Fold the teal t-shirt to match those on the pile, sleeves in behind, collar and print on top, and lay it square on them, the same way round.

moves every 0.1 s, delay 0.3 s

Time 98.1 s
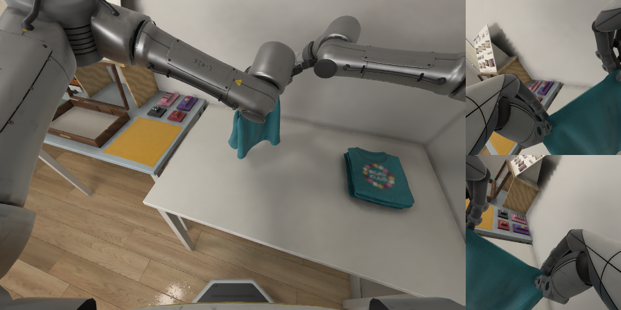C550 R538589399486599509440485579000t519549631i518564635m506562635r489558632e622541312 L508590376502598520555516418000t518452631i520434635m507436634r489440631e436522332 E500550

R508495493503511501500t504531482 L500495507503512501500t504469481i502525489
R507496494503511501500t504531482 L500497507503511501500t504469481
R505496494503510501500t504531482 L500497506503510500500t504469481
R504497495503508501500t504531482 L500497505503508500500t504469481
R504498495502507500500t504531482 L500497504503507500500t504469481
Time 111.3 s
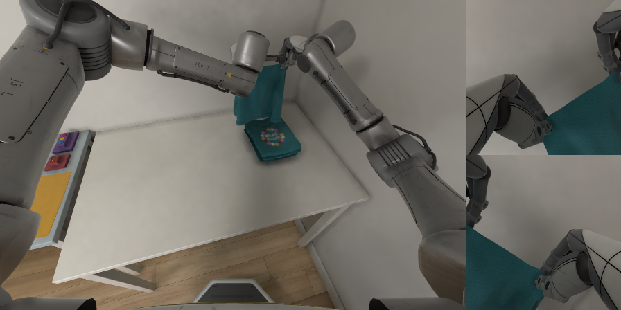C551 R546584429483591537473459587000t519550631i518565635m506562635r489557632e598589318 L510584418502591542521540411000t519451631i518434635m506437634r489441631e436528334 E500550

R504501520t504531482i503474489 L503501521t504469481
R504501520502501500500t504531482 L503501520502501500500t504469481
R503502519502501500500t504531481m500488494 L503502519502501500500t504469481
R502505519t504531481m500487494 L502505518502500500500t504469481
R501510518502500500500t504531482 L502510518503500500500t504469481
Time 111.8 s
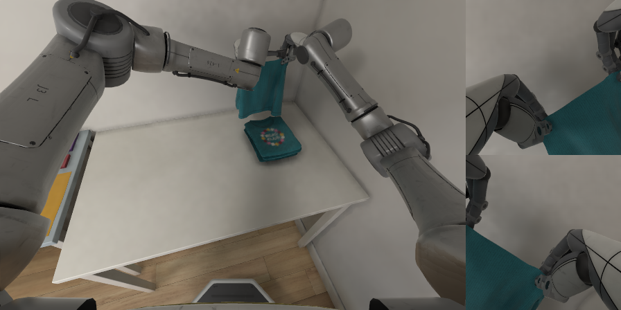C551 R549585441482591539474458587000t519550631i522565636m506563635r489557632e594584322 L513585430501590543520542411000t519451631i518434635m506437634r489441631e443532334 E500550

R501513515t504531482r500499500 L501514515t504469481
R500515508502501500500t504531481 L499515509t504469481
R499513502t504531481 L499513503t504469481
R499511499t504531481m500486493 L499512499501500500500t504469481e506510500
R499508498t504531481 L499508497t504469481
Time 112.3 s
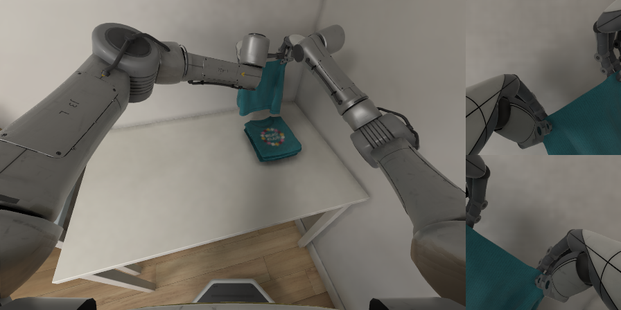C551 R551591451482590541474456586000t519550631i525564636m506563635r489557632e587580326 L514591440501589545520544412000t519451631i518434635m506437634r489441631e451540334 E500550

R499505498t504531481 L499504498t504469481
R499503497t504531481 L498503498t504469481
R499502496t504531481 L498503497t504469481
R500502494t504531481 L499503494t504469481
R501504492t504531481 L501505491t504469481
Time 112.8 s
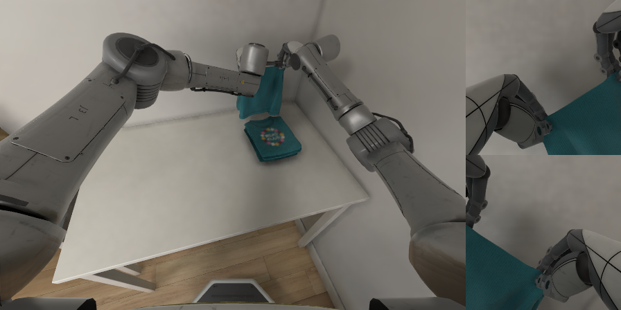C551 R551596451482589542475455586000t519550631i525564636m507563635r489556632e586583325 L514596440501589546519545413000t519451631i518434635m506437634r489441631e453544335 E500550

R502508489t504531481 L501508489t504469481
R502511487t504531481 L502511487t504469481
R503512486t504531481 L503512485t504469481
R503512485t504531481 L503512485t504469481
R503512484t504531481 L503512485t504469481
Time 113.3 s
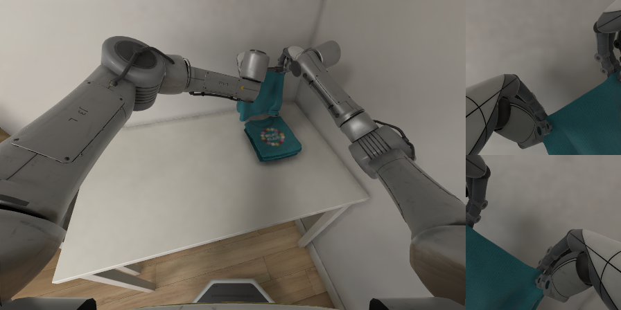C551 R552600447483589542475455586000t519550631i525564636m507563635r489556632e589589322 L515600436501589546519545413000t519451631i518434635m506437634r489441631e451546335 E500550

R503512484t504531481 L503512484t504469481
R503512484t504531481 L502512484t504469481e500505499
R503511484t504531481 L502512484t504469481
R503511484t504531481 L503511484t504469481
R503511485t504531481 L503511484t504469481
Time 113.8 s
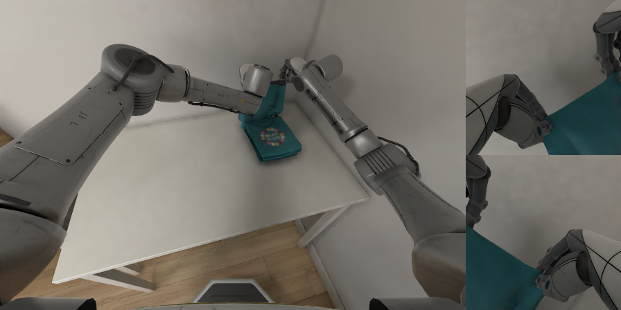C551 R554607440483589542475455586000t519550631i525564636m507563635r489556632e593595317 L517607429501589546520545413000t519451631i518434635m506437634r489441631e450548335 E500550

R504512485t504531481 L503511484t504469481
R504512484t504531481 L503511484t504469481
R503511484t504531481 L503511484t504469481
R503510484t504531481 L504512484t504469481e504507499
R503511484t504531481 L504511484t504469481e505505499
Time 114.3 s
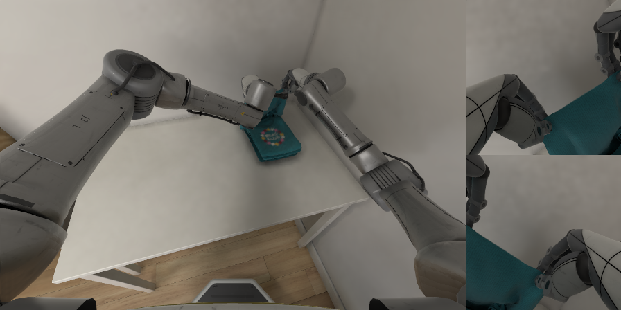C551 R556614433483589542475455586000t519550631i525564636m507563635r489556632e598603310 L520613421501589546519545413000t519451631i518434635m506437634r489441631e449551335 E500550

R504511484t504531481 L503510483t504469481
R503509485t504531481 L502509485t504469481
R502508487t504531481 L502508487t504469481
R502506490t504531481 L501506490t504469481
R501503493t504531481 L500504493t504469481
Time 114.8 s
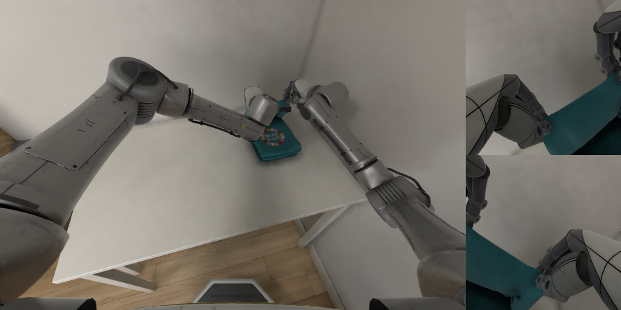C550 R559620424483589542475455586000t519550631i525564636m507563635r489556632e602609302 L522620413501589546519545413000t519451631i518434635m506437634r489441631e449554335 E500550

R500501495t504531481 L500501496t504469481
R499500498t504531481 Lt504469481
Rt504531481 Lt504469481
Rt504531481 L499499499t504469481
Rt504531481 Lt504469481
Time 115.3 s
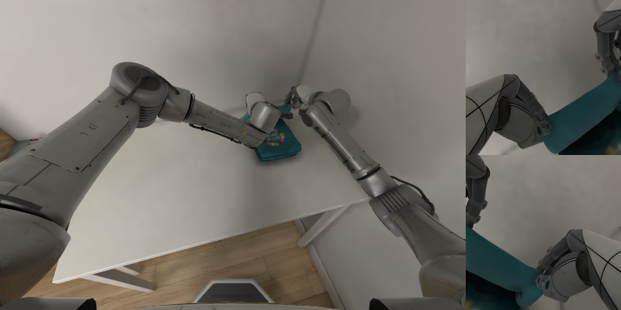C550 R560623421483589542475455586000t519550631i525564636m507563635r489556632e604612298 L523623410501589546519545413000t519451631i518434635m506437634r489441631e450556335 E500550

Rt504531481 Lt504469481
Rt504531481 Lt504469481
Rt504531481 Lt504469481
R499499498t504531481 L499499498t504469481
R500500497t504531481 L499500497t504469481
R500502495t504531481 L500502495t504469481
R501503492t504531481 L501504492t504469481
R502505489t504531481 L501506489t504469481
R503508486t504531481 L502508487501500500500t504469481e505504499
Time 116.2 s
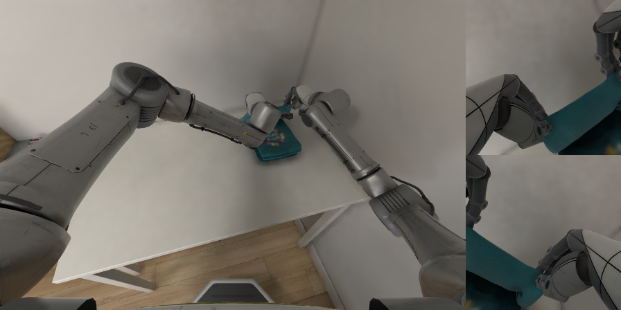C550 R560623421483589542475455586000t519550631i525564636m507563635r489556632e604612298 L523623410501589546519545413000t519451631i518434635m506437634r489441631e450557335 E500550

R503509485t504531481 L503509485t504469481e506505499
R503509484501499500500t504531481 L504509484t504469481
R504510484t504531481 L503510483t504469481
R504510484t504531481 L503510483t504469481
R504510484t504531481 L503510484t504469481
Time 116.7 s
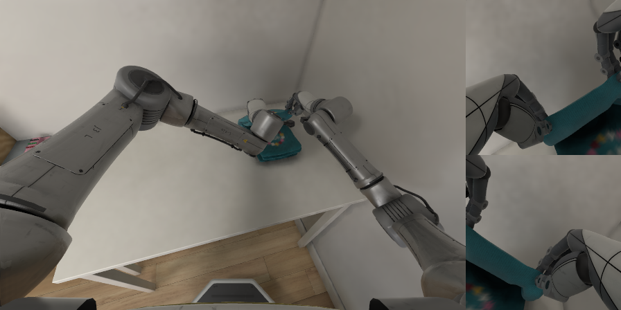C550 R562628414482589542475455585000t519550631i525564636m507564636r489556632e607617290 L525628403501589547519545413000t519451631i518434635m506437634r489441631e451559334 E500550

R503510484t504531481 L503510484501500501500t504469481
R503510483501500501500t504531481 L504510483t504469481
R504509483t504531481 L504510483501500500500t504469481e508507498
R504509484t504531481 L504509484t504469481
R504509484t504531481 L503509484t504469481
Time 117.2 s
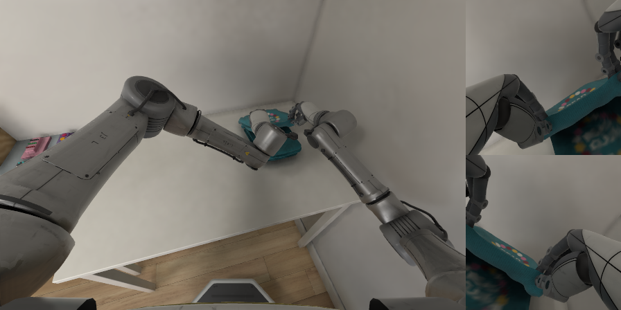C550 R564634407482589542474454585000t519550631i525564636m507564636r489556632e609620284 L527633396500588547519546413000t519451631i518434635m506436634r489441631e452563334 E500550

R504510484501500500500t504531481 L504510483t504469481
R503509484t504531481 L504509483501500500500t504469481
R503508484t504531481 L503508484t504469481
R503507485501500500500t504531481 L502507485501500501500t504469481
R502505487t504531481 L503506487501500501500t504469481e507505497
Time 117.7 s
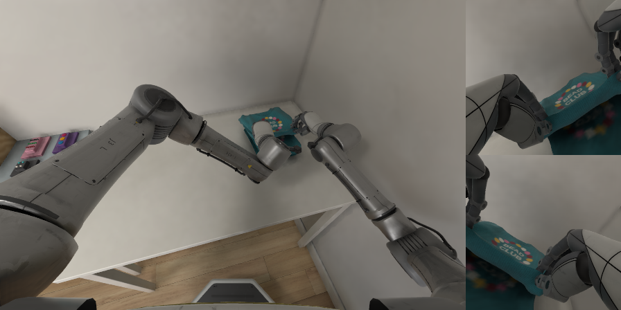C550 R566639399481588544475452584000t519550631i525564636m507564636r489556632e611624274 L530639388500588548519547414000t519451631i518434635m506436634r489441631e455568333 E500550

R502505488t504531481 L502504489t504469481e507504498
R502504490t504531481 L501503490501500500500t504469481e505504498
R501503492501500500500t504531481 L501503491t504469481
R501501494t504531481 L501501494t504469481
R500501495t504531481 L500500496t504469481
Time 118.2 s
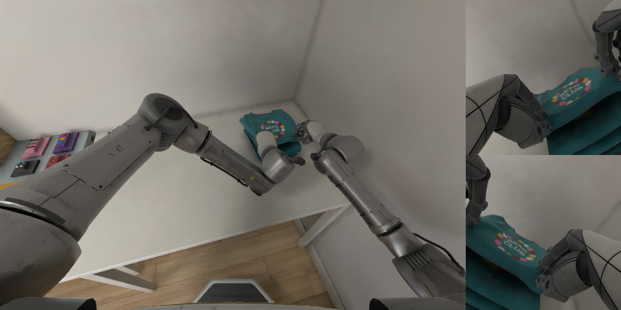C550 R568643392481587545475451583000t519550631i525564636m507564636r489556632e612627266 L532643381500587549519549415000t519451631i518434635m506436634r489441631e458571332 E500550

R500500497t504531481 L500499497t504469481
Rt504531481 Lt504469481
Rt504531481 Lt504469481
Rt504531481 Lt504469481
Rt504531481 Lt504469481
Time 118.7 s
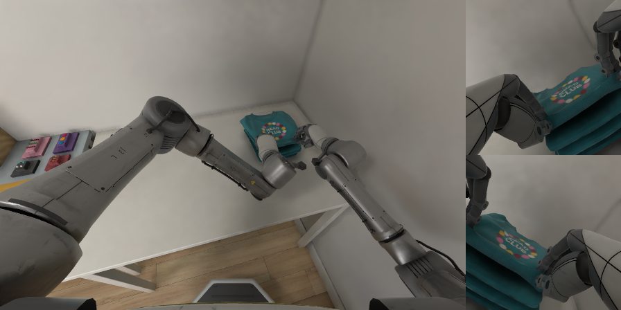C550 R569644389481587546475450583000t519550631i525564636m508564636r489556632e613628263 L533644378500587550519549415000t519451631i518434635m506436634r489441631e459573331 E500550

Rt504531481 Lt504469481
Rt504531481 L499500499t504469481
R500500498t504531481 L499500498t504469481
R500501496t504531481 L500501496t504469481
R500502495t504531481 L500501495t504469481
R500502495t504531481 L500501495t504469481
R500501496t504531481 L500501496t504469481
R500501497t504531481 L499501497t504469481
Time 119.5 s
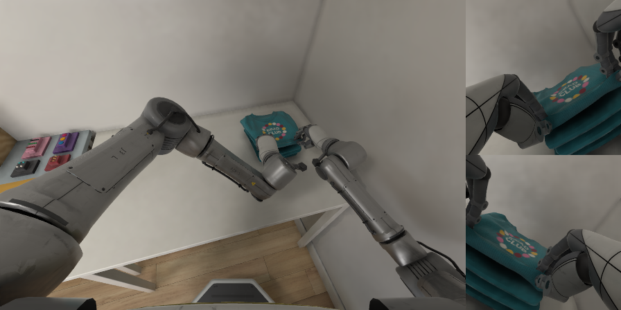C550 R569645388481587546475450583000t519550631i525563636m508564636r489556632e613628262 L533645377500587550519549415000t519451631i518434635m506436634r489441631e459573331 E500550

Rt504531481 Lt504469481
Rt504531481 Lt504469481
Rt504531481 Lt504469481
Rt504531481 Lt504469481
Rt503529484i496476490m498486494r500501500 Lt503472484i503524490m500510496r500499500
R500500497t501514493i498485494m499492496r500504500 L500500497t501486493i504517494m500506498r500497500
R500500496t498495501i498496498m499497498r500506500 L500499496t498505501i506506499m501500500r500494500
R500500496t497484503i498505500m500503500r500509500 L500499496t497516503i506498500m501495501r500491500
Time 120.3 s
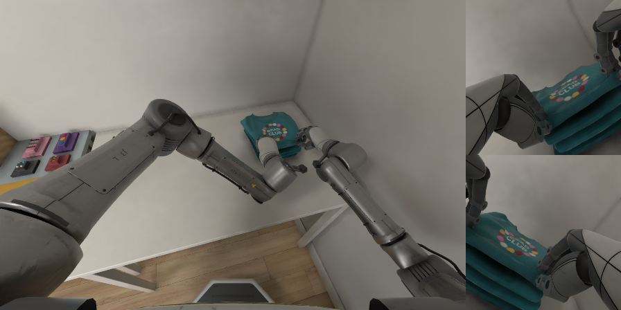C550 R570645387481586546475450583000t519550631i525563636m508564636r489556632e613628261 L533646376500587550519549415000t519451631i518434635m506436634r489441631e459574331 E500550

R500500495t498487503i498501500m500499500r500504500 L500499496t498513503i503499500m500497501r500495500
R500499495t498487502i499505501m500503500r500505500 L500499495t498514502i502494501m500495501r500495500
R500498495t499495500 L500499495t499504500i501498500m500499500r500499500
R500498494t499496500i500505500m500506499r500505500 L500498494t500503500i500496500m500496500r500496500
R501498493t500501500i501501500m500502500r500502500 L501498493501500500500t500499500i499499500m500499500r500499500
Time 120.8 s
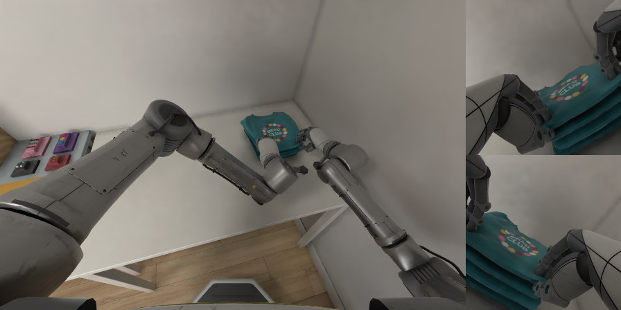C550 R570646386481587546475450583011t516537634i525565635m507565636r489565632e613628260 L533646375500587550519549415015t516464634i524434635m507433635r489432631e460575330 E500550

R501498492t500498500i501504500m500503500r500504500 L501498492t500503500i500496500m500496500r500496500
R502497489 L502497489t500501500i500498500m500498500r500498500e505498500
R503495484t499494500i500506500m500505500r500506500 L504495484t499504500i500495500m500495500r500495500
R504491482t500498500i500501500m500501500r500501500 L503491481t500501500i500499500m500499500r500499500
R506485485t499496500i500503500m500503500r500503500 L499485482t499504500i500496500m500496500r500496500
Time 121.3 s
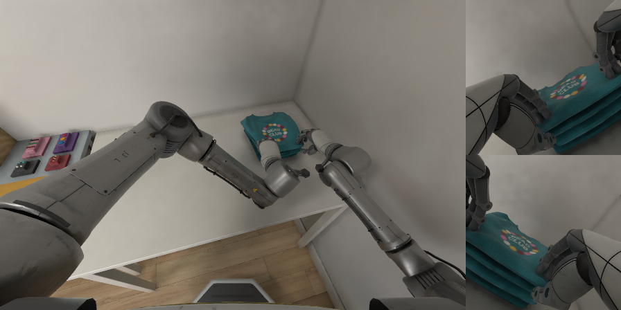C550 R571645383481587546475450583021t515532634i525569636m507570635r489570632e614628257 L534645372500586551519550415025t515470635i525429635m507429636r489429631e460575330 E500550

R506480490t500498500i500501500r500501500 L494480487t500501500i500499500m500499500r500499500
R505477495t499495500i500505500m500505500r500505500 L491477492t499504500i500496500m500496500r500496500e493486505
R505476499499500500500t500499500i500502500m500501500r500501500 L490477495499500500500t500501500i500499500m500499500r500499500e491482506
R505477501498500500500t499496500i500504500m500504500r500504500 L490478497498500500500t499504500i500496500m500496500r500496500
R504478502497500499500t500498500i500501500m500502500r500502500 L490479499497500499500t500501500i500499500m500499500r500499500
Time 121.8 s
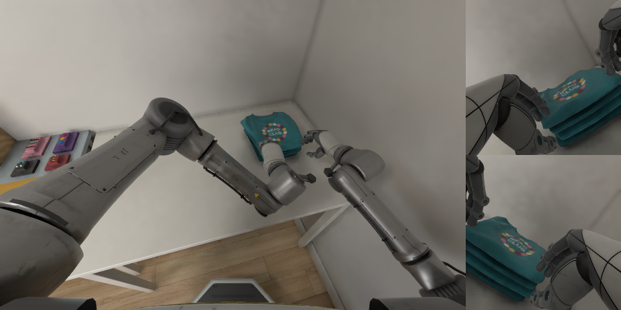C550 R574639376481587546475450583032t515526634i525575636m507575635r489575632e619626251 L534639364500586551519550415034t514474635i525424635m507424636r489424631e460573331 E500550

R502478503496500499500t499495500i500504500m500505500r500505500 L490479500496500499500t499504500i500496500m500496500r500496500
R501478505494500498500t500499500i500501500m500501500r500501500 L490480502494499499500t500501500i500499500m500499500r500499500
R501479507493500498500t499496500i500504500m500504500r500504500 L490480504493499498500t499504500i500496500m500496500r500496500e484485504
R501481508493500498500t500499500i500502500m500501500r500501500 L491481505492500498500t500501500i500499500m500499500r500499500e483483504
R500483509492500498500t499496500i500505500m500504500r500504500 L491483507492500498500t499504500i500496500m500496500r500496500e482485503
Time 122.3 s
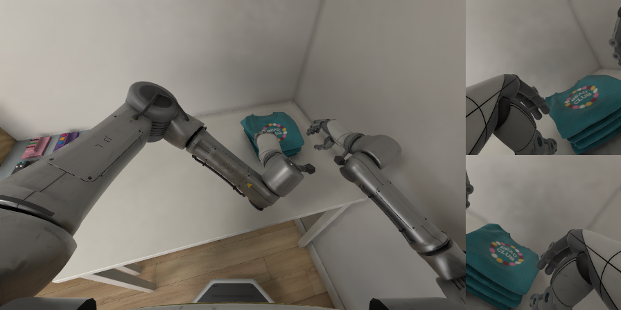C550 R577627376482589542475454585041t514522634i525579636m507580635r489580632e626619256 L530627363501588547519546413041t514478635i525420636m507420636r489420632e453565334 E500550

R499486509492500498500t500499500i500501500m500501500r500501500 L491486507493500498500t500501500i500499500m500500499r500499500
R499489508494500498500t499496500i500504500m500504500r500504500 L493489506494500498500t499504500i500497500m500497500r500496500
R500500499500500500500t500498500i500501500m500501500r500501500 L500500498501500500500t500501500i500499500m500499500r500499500
R500499500t499496500i500504500m500504500r500504500 L503504496t499504499i500496500m500496500r500496500
Lt499504499m500496500
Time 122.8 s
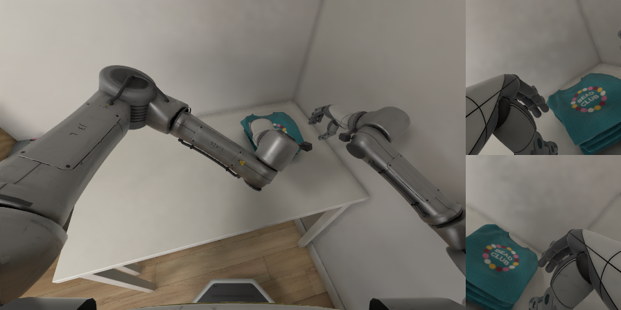C550 R577619380485594530473467590050t513518634i525584636m507584635r488584632e631608268 L525619365504594534521532408050t513482635i525416636m507416635r489416632e444557336 E500550

hold
hold
hold
Re489512502
Re477525503
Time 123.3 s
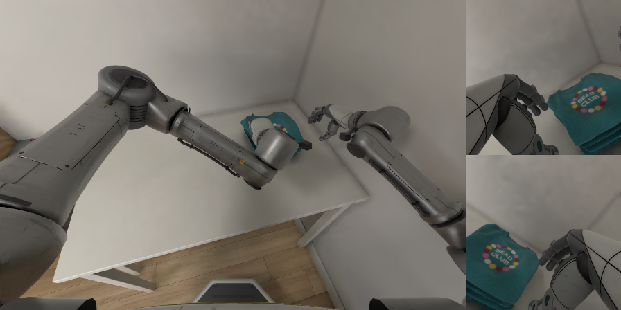C550 R577619381485594530473467590058t513514634i525588636m507588635r488589632e631608268 L526619365504594535521533408059t512487634i525412636m507411636r489411632e444558336 E500550

Re470530504
Re467529505
Re465527506
Re468523507
hold
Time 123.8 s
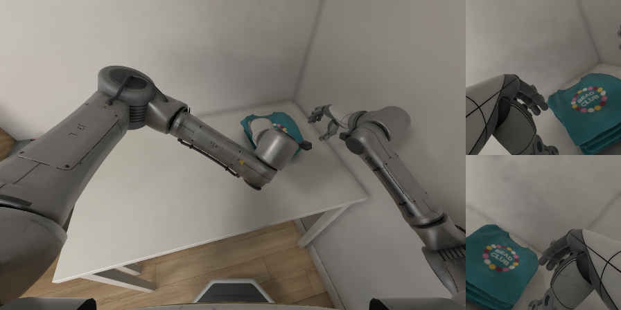C550 R577619380484594530473466590058t512514634i525588636m507589635r488589632e623617269 L525619365504594534521533408060t512487634i525412636m507411636r489411632e444558335 E500550

hold
hold
R499499500i500499500m500499500r500499500 L499499500t500499500i500501500m500501500r500501500
R498499503499501499500 L497499503499499500500
R497499507498501499500 L495499507498499499500
R497500510498501499500t500501500 L493500510498499499500
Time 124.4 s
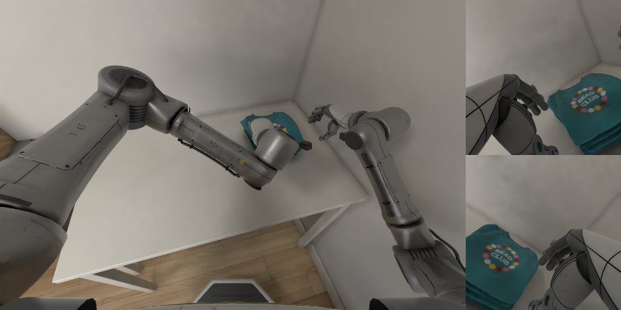C550 R577619380485594530473467590059t512514634i525588636m507589635r488589632e612626270 L526619365504594535521533408060t512487634i525412636m507411636r489411632e444558335 E500550

R496501514497502498500 L491501514498498499500e491498500
R496501517497502498500 L490501517497498499500e490498500
R496502521496502498500 L488503521496498498500e488498500
R496505524495503497500 L486505525495497498500e489499500
R496506527495503497500 L486506526495497498500
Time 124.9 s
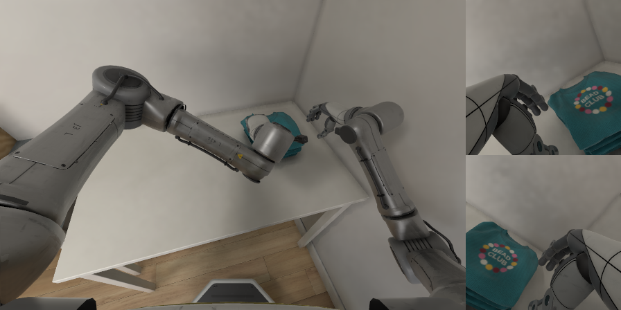C550 R576620386488596526475471592057t513514634i525588636m507588635r488588632e610623278 L523620371504595531524529407058t513486634i525413636m507412636r489412632e440557335 E500550

R497506525495503497500 L487506525495497498500
R498503514 L491503515
hold
R499498498
hold
